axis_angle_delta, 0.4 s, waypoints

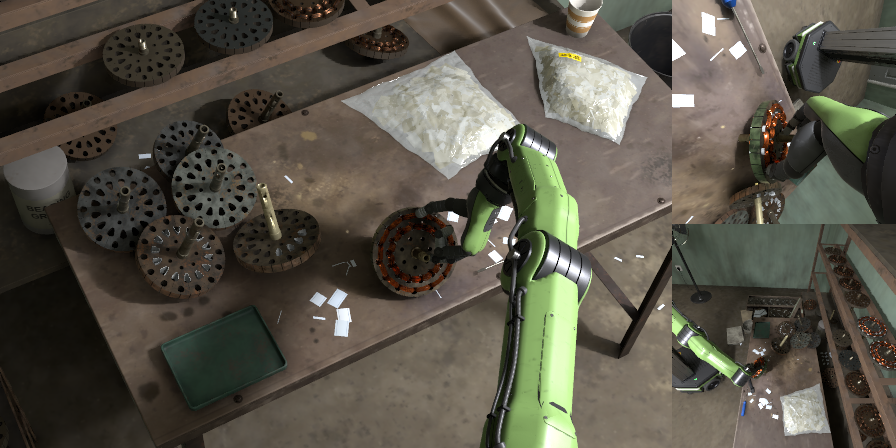R 265 -709 97, 85 4 -52, -42 66 -63, 36, tips 17 11 125, 15 82 125, 6 43 74, -10 40 66. Camera 177 244 1447, 14 -56 -82, -96 -28 3

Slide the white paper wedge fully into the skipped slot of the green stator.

position: -0.5 0.7 0.8; rotation: 0.56 -0.31 0.77 3.0; gripper: 2.6; thumb: -0.2 0.5 -0.1; index: 0.1 -0.5 -0.1; middle: 0.0 0.0 -0.2; ring: 0.0 0.0 -0.2
